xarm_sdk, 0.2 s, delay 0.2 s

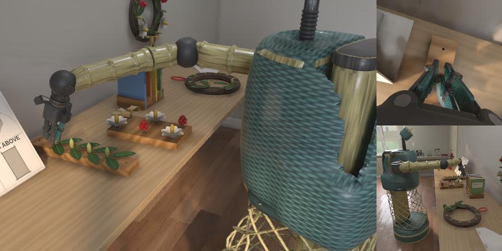R 742 458 64, 36 13 -92, 34 -94 0, 14. Base. Camera -457 965 684, 64 -64 -43, -70 -71 2
arm.set_servo_cartesian([742.1, 458.4, 64.4, 179.8, -22.4, 19.7])
arm.set_gripper_position(103)
base.move(0.0, 0.0, 0.0)

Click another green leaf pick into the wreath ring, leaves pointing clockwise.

arm.set_servo_cartesian([741.2, 458.9, 77.0, 179.8, -22.4, 19.7])
arm.set_gripper_position(0)
